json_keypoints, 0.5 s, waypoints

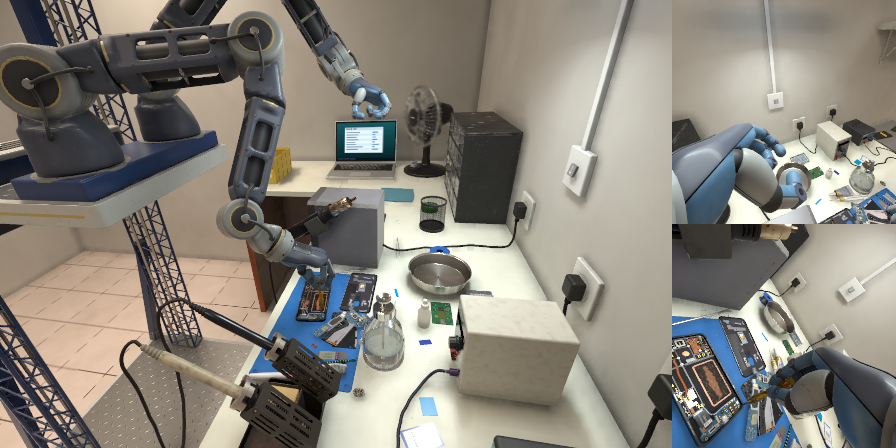R 639 -104 99, 11 4 -99, 93 35 12, 0, tips 15 36 103, 20 46 105, 3 48 105, -9 32 49. L 723 155 389, 0 -71 -71, -100 0 0, 14, tips 14 -21 91, 14 -58 92, 5 -36 62, -9 -34 55. Camera 813 -630 516, -21 87 -45, 98 20 -6
{"right": {"points": [625.5, -108.2, 218.5, 629.5, -107.2, 98.2, 648.1, -100.3, 100.5], "thumb": [14.6, 35.8, 103.0], "index": [19.9, 45.9, 104.7], "middle": [3.4, 47.8, 104.6], "ring": [-8.5, 31.7, 49.5]}, "left": {"points": [722.6, 239.4, 473.7, 706.0, 154.6, 388.7, 739.8, 154.7, 388.8], "thumb": [14.1, -20.7, 90.6], "index": [14.3, -57.8, 91.6], "middle": [5.5, -36.4, 62.1], "ring": [-8.6, -33.8, 55.1]}}

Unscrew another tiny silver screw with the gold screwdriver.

{"right": {"points": [636.0, -120.3, 216.6, 636.5, -115.8, 96.3, 641.1, -96.5, 98.7], "thumb": [12.6, 47.4, 98.1], "index": [18.0, 38.4, 101.7], "middle": [4.2, 37.8, 99.8], "ring": [-8.5, 31.6, 49.5]}, "left": {"points": [722.6, 239.4, 473.5, 705.8, 154.7, 388.5, 740.0, 154.7, 388.6], "thumb": [14.4, -20.8, 90.7], "index": [15.1, -57.7, 91.7], "middle": [5.5, -36.4, 61.7], "ring": [-8.6, -33.7, 54.4]}}
